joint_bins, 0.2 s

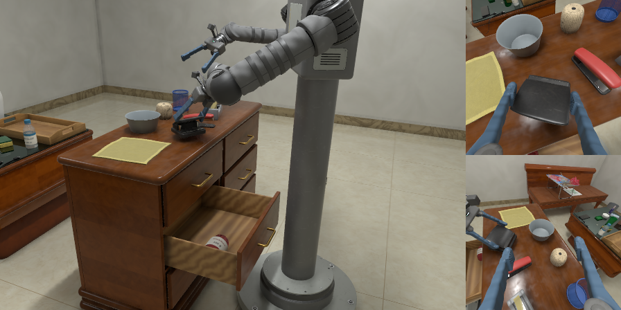R joints -43 63 40 122 113 -49 140, 461 -409 652, 70 50 -51, 68 -69 26, 124. L joints 60 11 -94 103 48 -80 -113, 479 -152 474, 48 -39 -78, -79 -58 -19, 108. Camera 426 1413 956, -8 -92 -38, -100 7 2

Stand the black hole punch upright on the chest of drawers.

128 128 128 128 128 128 128 255 125 128 126 124 123 133 126 204
